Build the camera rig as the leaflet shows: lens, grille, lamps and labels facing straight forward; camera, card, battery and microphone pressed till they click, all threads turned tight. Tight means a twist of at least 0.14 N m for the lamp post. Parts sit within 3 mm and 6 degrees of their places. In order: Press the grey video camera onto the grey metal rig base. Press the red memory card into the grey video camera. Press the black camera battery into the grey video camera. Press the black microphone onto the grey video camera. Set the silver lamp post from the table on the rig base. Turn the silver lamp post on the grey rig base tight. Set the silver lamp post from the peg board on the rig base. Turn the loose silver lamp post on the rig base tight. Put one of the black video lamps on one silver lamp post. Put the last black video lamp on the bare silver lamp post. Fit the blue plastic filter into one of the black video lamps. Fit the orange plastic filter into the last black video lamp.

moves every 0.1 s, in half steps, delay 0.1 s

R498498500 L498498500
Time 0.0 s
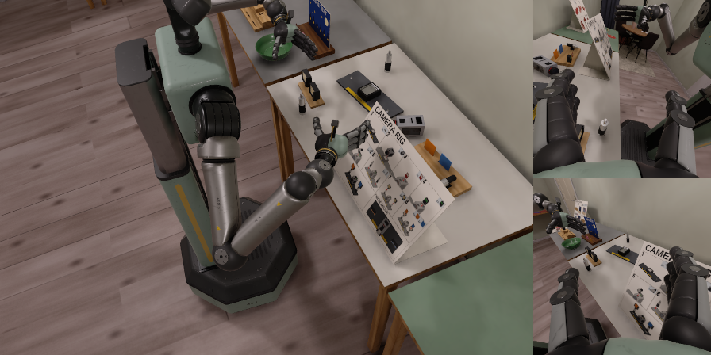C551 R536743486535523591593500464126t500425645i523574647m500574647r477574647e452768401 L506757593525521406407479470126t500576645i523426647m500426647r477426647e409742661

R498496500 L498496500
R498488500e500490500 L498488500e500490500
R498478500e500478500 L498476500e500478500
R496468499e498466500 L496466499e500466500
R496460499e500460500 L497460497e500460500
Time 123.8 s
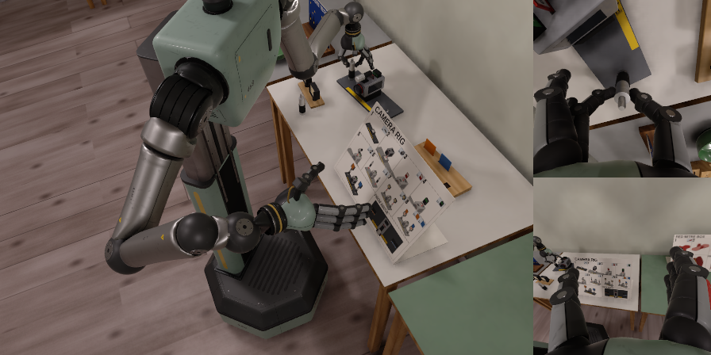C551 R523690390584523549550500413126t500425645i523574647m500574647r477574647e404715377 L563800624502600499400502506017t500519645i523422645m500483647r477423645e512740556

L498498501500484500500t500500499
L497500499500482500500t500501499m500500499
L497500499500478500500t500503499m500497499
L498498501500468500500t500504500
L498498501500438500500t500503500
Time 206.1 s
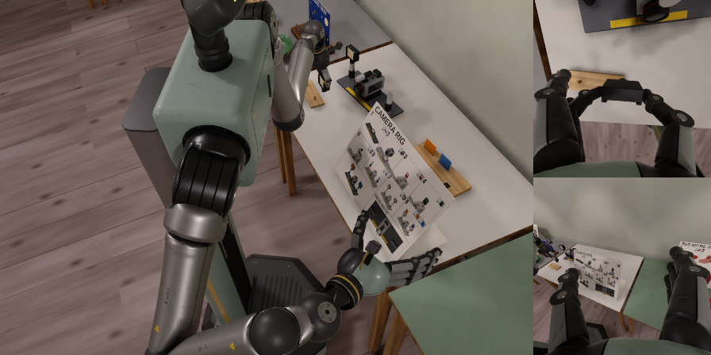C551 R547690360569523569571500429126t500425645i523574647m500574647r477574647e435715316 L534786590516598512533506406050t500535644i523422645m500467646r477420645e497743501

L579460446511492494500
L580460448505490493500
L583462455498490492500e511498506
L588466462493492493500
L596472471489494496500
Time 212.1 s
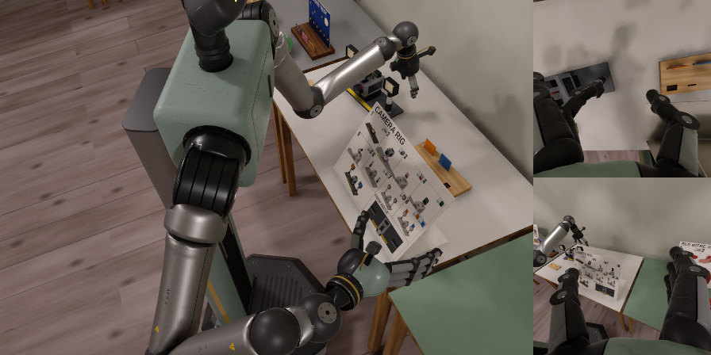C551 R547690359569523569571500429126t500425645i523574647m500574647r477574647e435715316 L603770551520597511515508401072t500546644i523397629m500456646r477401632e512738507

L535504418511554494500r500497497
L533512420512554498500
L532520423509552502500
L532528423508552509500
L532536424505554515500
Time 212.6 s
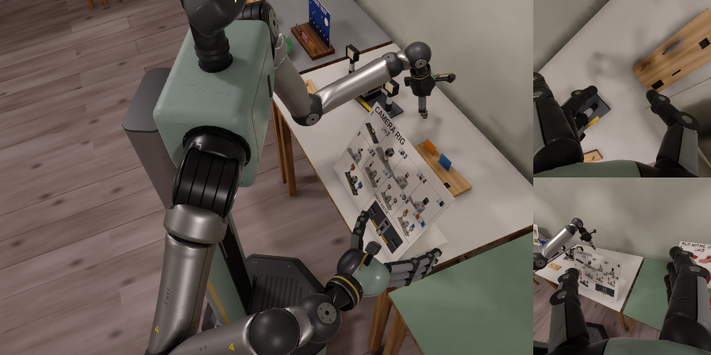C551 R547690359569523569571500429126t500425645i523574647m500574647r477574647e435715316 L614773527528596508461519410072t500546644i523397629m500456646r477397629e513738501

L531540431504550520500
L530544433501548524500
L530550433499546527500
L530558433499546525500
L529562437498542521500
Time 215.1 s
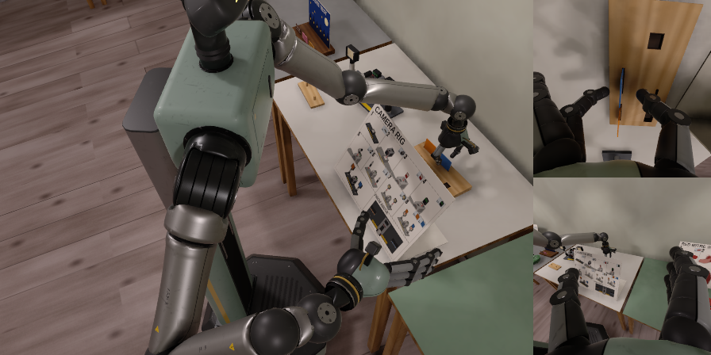C551 R547690359569523569571500429126t500425645i523574647m500574647r477574647e435715316 L627806499500600500410500457040t500530645i523398629m500472646r477398629e542720501

L496498501
hold
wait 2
Lt500497500m500503500
Lt500495500m500505500
hold
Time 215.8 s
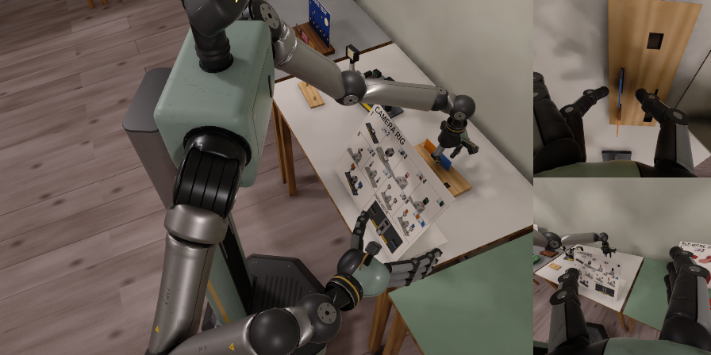C551 R547690359569523569571500429126t500425645i523574647m500574647r477574647e435715316 L626806499500600500410500457035t500528645i523397629m500474646r477398629e541720501

Lt500495500m500505500
Lt500495500m500505500
Lt500495500m500505500
Lt500495500m500505500
Lt500495500m500505500
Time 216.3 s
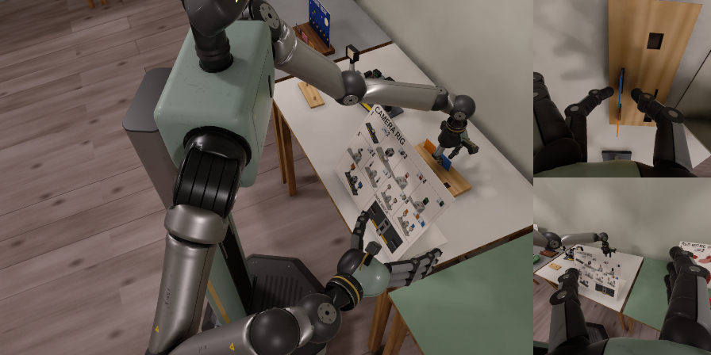C551 R547690359569523569571500429126t500425645i523574647m500574647r477574647e435715316 L626806499500600500410500457023t500522645i523397629m500481646r477398629e541720501

Lt500495500m500505500
Lt500495500m500505500
Lt500495500m500505500
Lt500495500m500505500
Lt500495500m500505500
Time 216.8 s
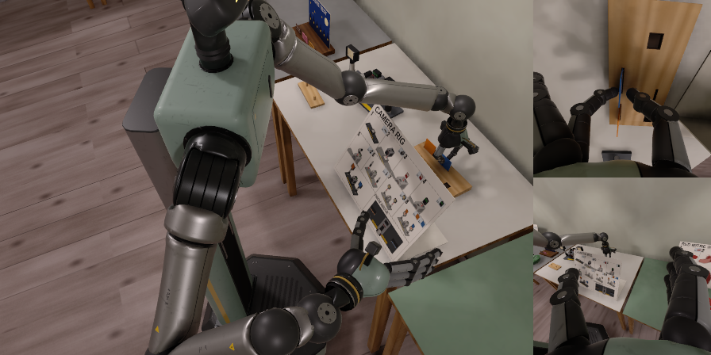C551 R547690359569523569571500429126t500425645i523574647m500574647r477574647e435715316 L626806499500600500410500457008t500514645i523397629m500488647r477398629e541720501

Lt500495500m500505500
Lt500495500m500505500
Lt500495500m500505500
L496492501t500499500m500501500
L496480501t500489494i500503502m500519490r500503502
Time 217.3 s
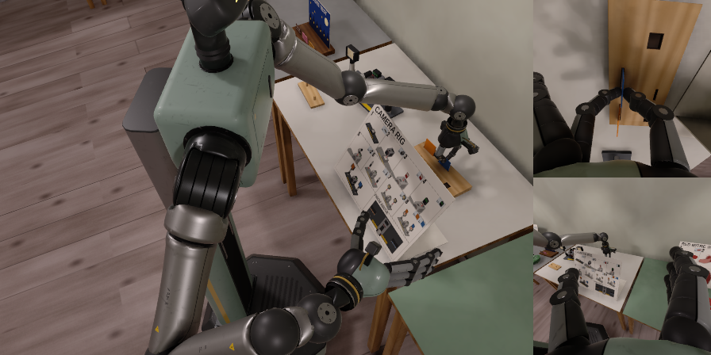C551 R547690359569523569571500429126t500425645i523574647m500574647r477574647e435715316 L626805499500600500410500457000t500510645i523397629m500492648r477398629e541720501

L498468500t500478487i500506505m500534476r500505504
L498458500t500471480i500506505m500543464r500506505
L496454503t500472481i500506505m500541466r500506505
L496458503i500506505m500542466r500506505
L498470500t500473482i500507505r500507505
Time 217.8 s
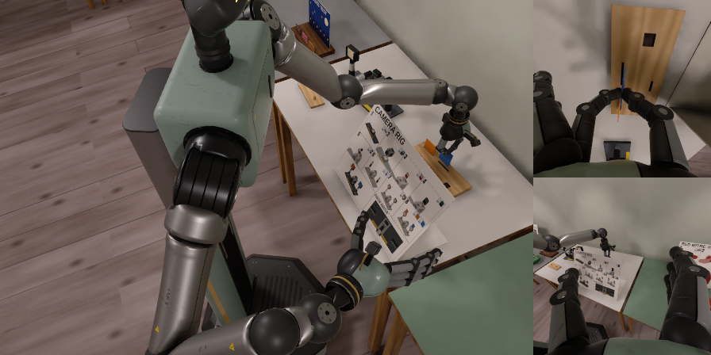C551 R547690359569522569571500429126t500425645i523574647m500574647r477574647e435715316 L626795499501600500410501457000t500507643i523405636m500495646r477405635e538723500

L498486500i500507504r500507504
L498496502i500507504r500507504
Li500507504r500507504
Li500507504r500506504
L494486503i500507504r500506503
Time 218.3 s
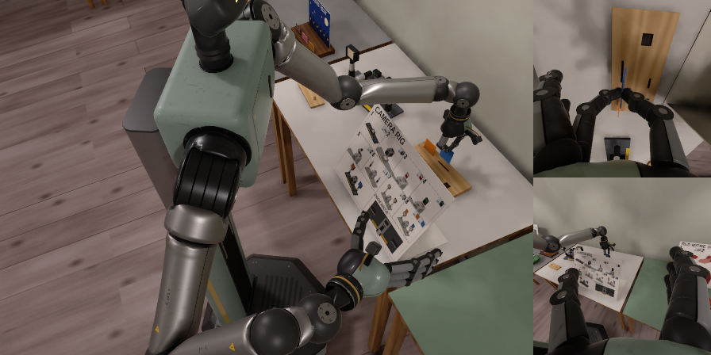C551 R547690359569523569571500429126t500425645i523574647m500574647r477574647e435715316 L626793499500600500410500457000t500507643i523416642m500495646r477415642e538723500

L491466508500498498500i500506503r500507503
L482448522500498492500
L468438543501498485500
L453436560502498481500
L445440572504498477500
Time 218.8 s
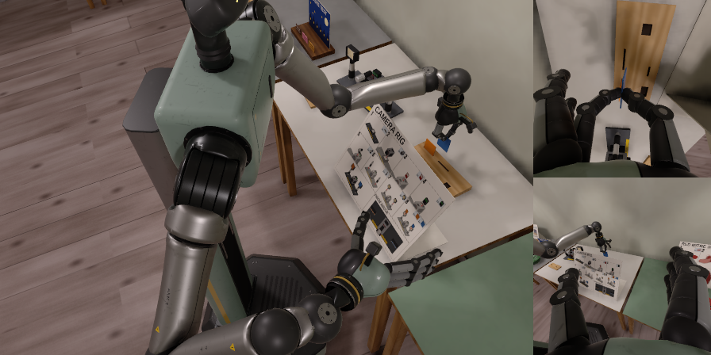C551 R547690359569522569571500429126t500425645i523574647m500574647r477574647e435715316 L620780507510599501411510456000t500507643i523421645m500495646r477422644e527731497

L442448577506498476500
L440454579506498480500
L442456577508498486500
L442454577506496491500
L444454576506496499500
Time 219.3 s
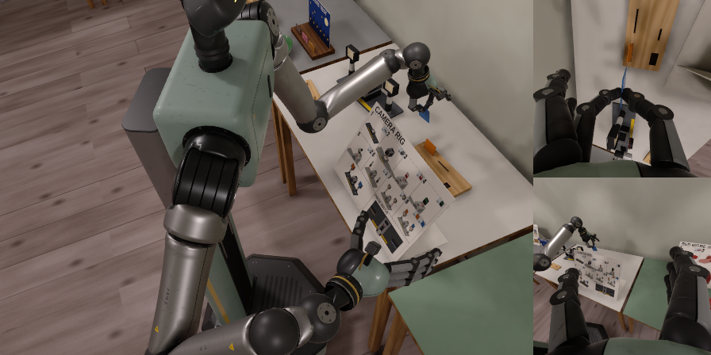C551 R547690359569522569571500429126t500425645i523574647m500574647r477574647e435715316 L606768526526596506415526455000t500507643i523421645m500495646r477422644e515738494

L446454578505496505500
L449454581502498512500e542482494
L451456583499498516500
L460464587497498517500
L470476598495498517500e522484573
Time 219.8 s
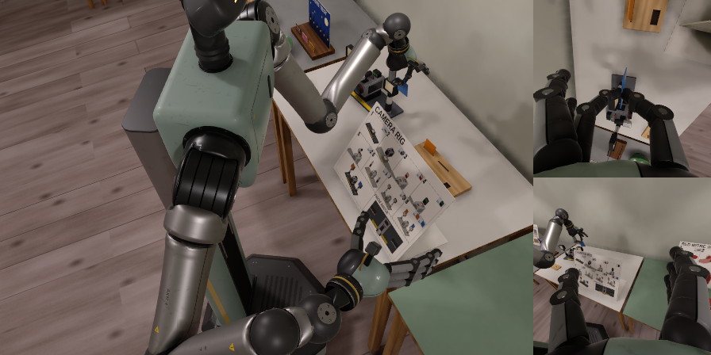C551 R547690359569522569571500429126t500425645i523574647m500574647r477574647e435715316 L591756549518598508414519453000t500507643i523421645m500495646r477422644e523734493

L483496599492498514500e500492594
L492520595494498511500
L500532571497500507500
L502536540498500502500
L501528514
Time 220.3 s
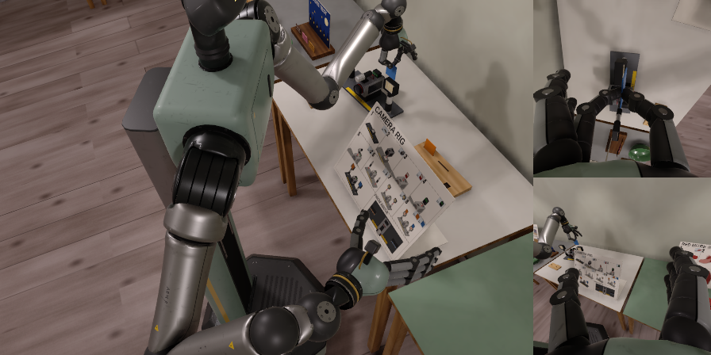C551 R547690360569523569571500429126t500425645i523574647m500574647r477574647e435715316 L589761570509600502413509452000t500507643i523421645m500495646r477422644e523731511

hold
hold
hold
L498500500
L498506500502500498500
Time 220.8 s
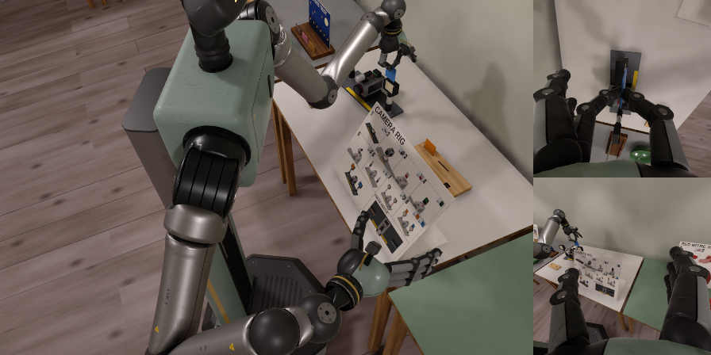C551 R547690359569523569571500429126t500425645i523574647m500574647r477574647e435715316 L589763571509600503413509452000t500507643i523421645m500495646r477422644e523732512

L496518501505502493500
L496518499504504491500
L496508499
hold
hold
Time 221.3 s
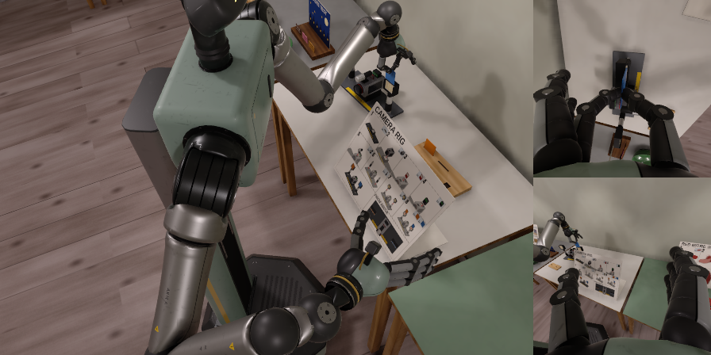C551 R547690359569523569571500429126t500425645i523574647m500574647r477574647e435715316 L589766571513599505413514454000t500507643i523421645m500495646r477422644e520734510

hold
L498500500500498500500
L498500500
L498502500498498502500
L498506500
L498510500500500500500
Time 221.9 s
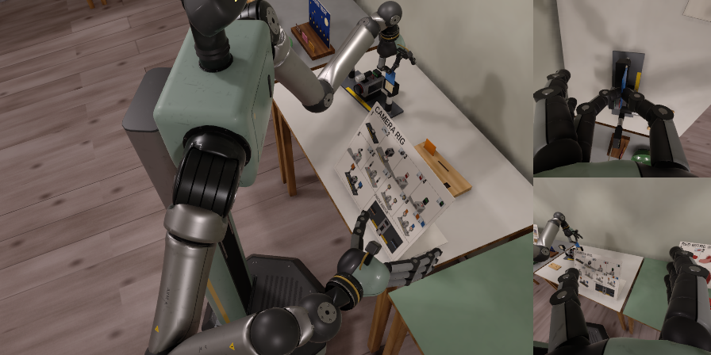C551 R547690359569523569571500429126t500425645i523574647m500574647r477574647e435715316 L589766571512599505413513452000t500507643i523421645m500495646r477422644e520734510

L498512500
L498512498
L498510500
L498510500
L498510500
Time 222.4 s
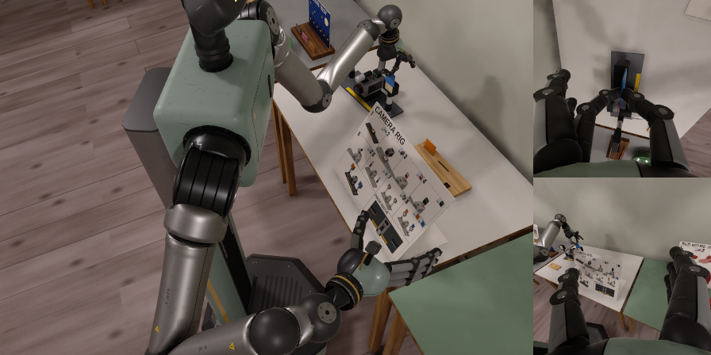C551 R547690359569523569571500429126t500425645i523574647m500574647r477574647e435715316 L589770571512599505413513452000t500507643i523421645m500495646r477422644e518734511

L498512500
L498512500
L498510500
L498510500
L498510500
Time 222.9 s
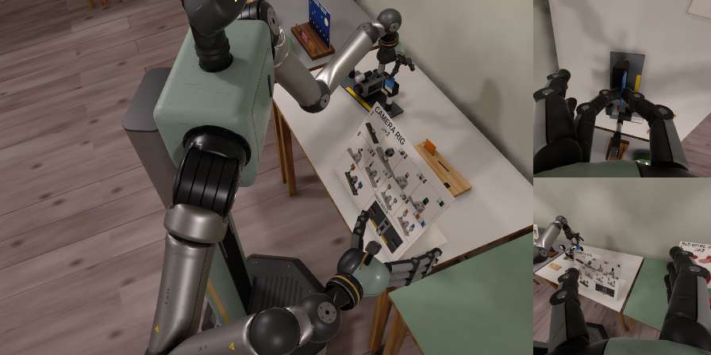C551 R547690359569523569571500429126t500425645i523574647m500574647r477574647e435715316 L589773571512599505413513452000t500507643i523421645m500495646r477422644e517735511

L498510500
L498510500
L498510500
L498512500
L498512500
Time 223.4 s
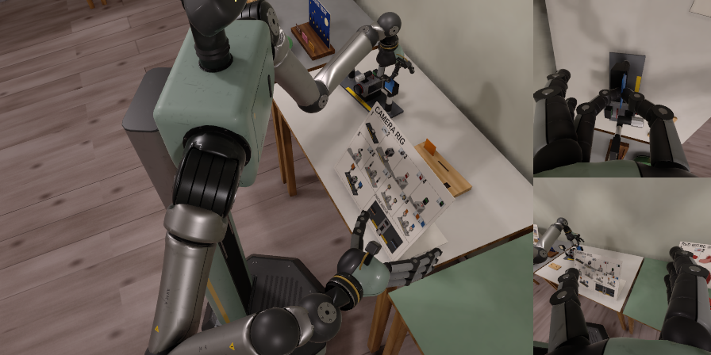C551 R547690359569523569571500429126t500425645i523574647m500574647r477574647e435715316 L589777571512599505413513452000t500507643i523421645m500495646r477422644e515735512

L496510499
L496512499
hold
hold
L498510500
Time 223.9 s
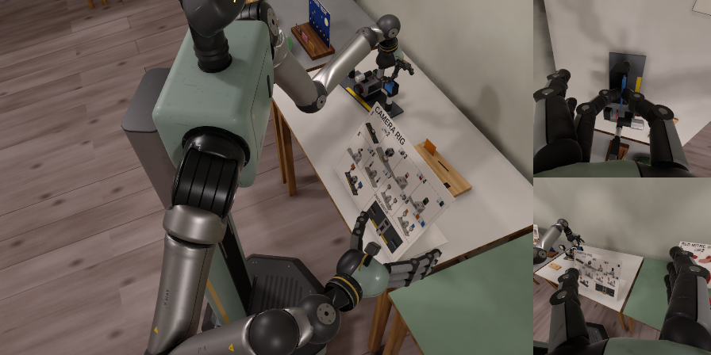C551 R547690359569522569571500429126t500425645i523574647m500574647r477574647e435715316 L589778570513599505413514452000t500507643i523421645m500495645r477422644e515735512

L498508500
L498506500
L498504500
hold
hold
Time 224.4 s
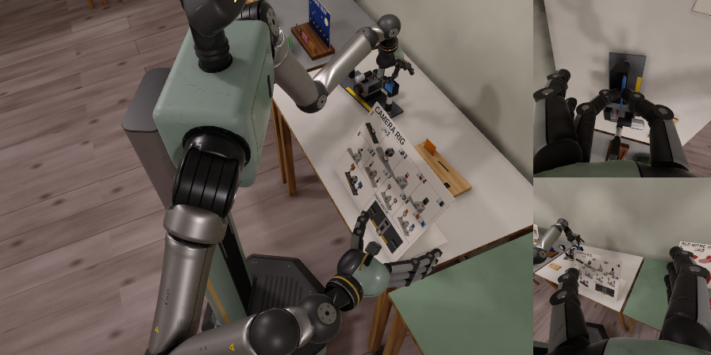C551 R547690359569523569571500429126t500425645i523574647m500574647r477574647e435715316 L589777571513599505413513452000t500507643i523421645m500495646r477422644e515735512

L496500499t500485492m500524486
L496498499t500499500m500501500
L498498500t500501500m500499500
hold
Lt500501499
Li500498499m500500499r500498499
Lt500505500i500496498m500495500r500495498
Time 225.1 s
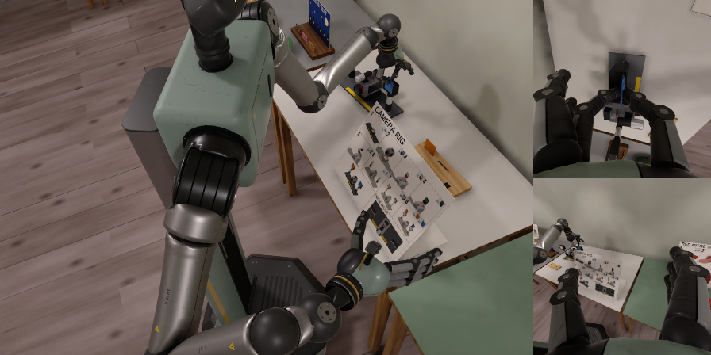C551 R547690359569523569571500429126t500425645i523574647m500574647r477574647e435715316 L589777570512599505413513452000t500509644i523421645m500492646r477422644e515735512

L498496500t500511501i500487493m500489500r500486493
L498484500t500515501i500486492m500486500r500484491
L499474496t500510501i500487491m500490500r500487491
L506474478i500488491r500488491
L514482455i500491493
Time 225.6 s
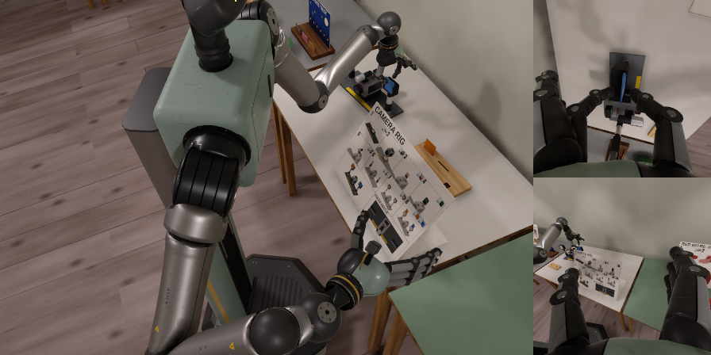C551 R547690360569523569571500429126t500425645i523574647m500574647r477574647e435715316 L589774570512599505413513452025t500522645i523406636m500479646r477406635e516735510

L523488428503502495500i500493495
L529498407504502491500r500497498
L532516404504502489500
L535532408502504489500
L537546415497504494500
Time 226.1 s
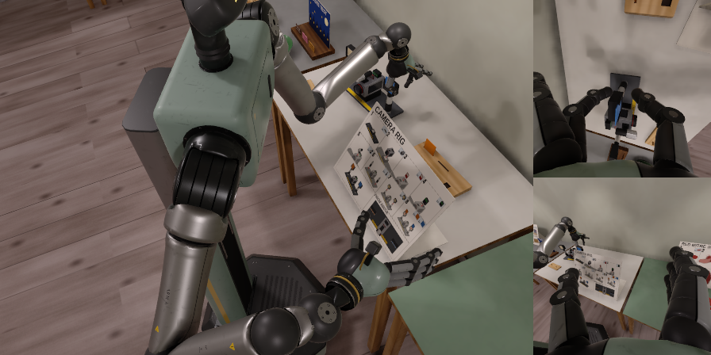C551 R547690359569523569571500429126t500425645i523574647m500574647r477574647e435715316 L597775548518598508413520454027t500523645i523398629m500478646r477397629e510739501

L542554423494504499500
L550556423492504510500
L553552427492502520500
L555548426492502524500
L550544433494502522500
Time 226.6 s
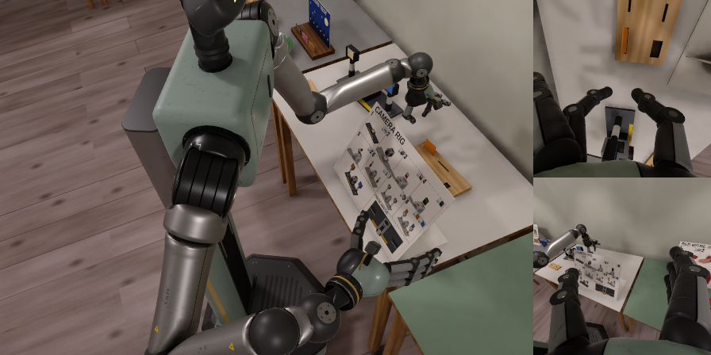C551 R547690359569523569571500429126t500425645i523574647m500574647r477574647e435715316 L610789526509600502411509456027t500523645i523398630m500478646r477397629e521734503

L535536450496502513500
L519528472497502507500
L506516489
hold
hold
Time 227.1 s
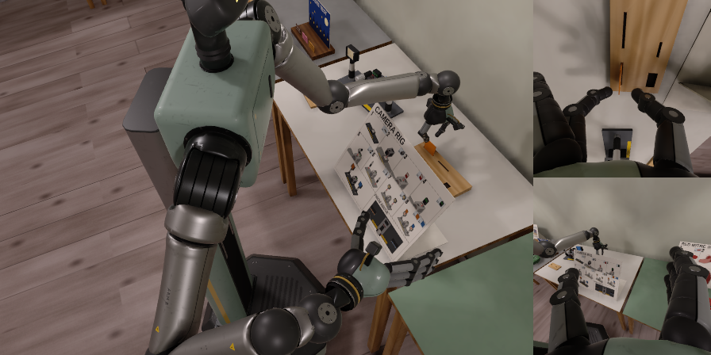C551 R547690359569523569571500429126t500425645i523574647m500574647r477574647e435715316 L618797517499600499410499457027t500523645i523398630m500478646r477397629e530729503

hold
L500518500502498498500
L502536500
L500540500
L500530502
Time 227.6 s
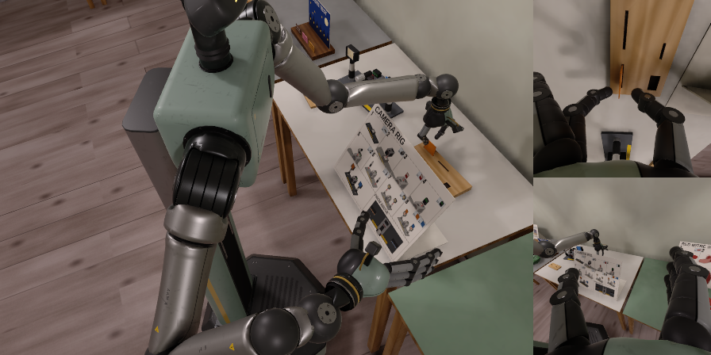C551 R547690359569523569571500429126t500425645i523574647m500574647r477574647e435715316 L618802517500600500410500456027t500523645i523398630m500478646r477397629e530729504

L498518502
hold
L498498500
hold
Lt500499500m500501500
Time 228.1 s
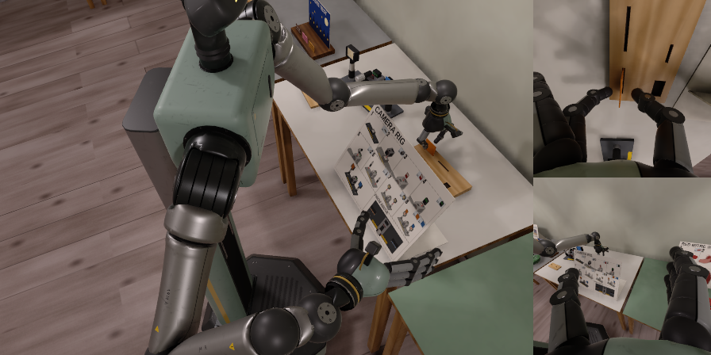C551 R547690359569523569571500429126t500425645i523574647m500574647r477574647e435715316 L618806517500600500410500456027t500523645i523398630m500478646r477397629e531728505

Lt500495500m500504500
hold
Lt500495500m500504500
Lt500495500m500504500
Lt500495500m500504500
Lt500495500m500504500
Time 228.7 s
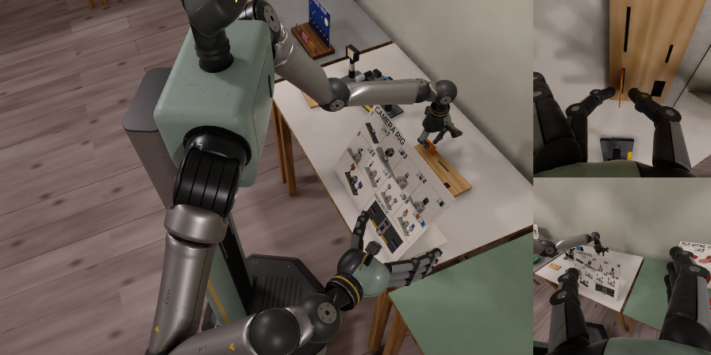C551 R547690359569523569571500429126t500425645i523574647m500574647r477574647e435715316 L618806517500600500410500456017t500517645i523398630m500483646r477397629e531728505

Lt500495500m500504500
Lt500495500m500504500
Lt500495500m500504500
Lt500495500m500504500
Lt500495500m500504500
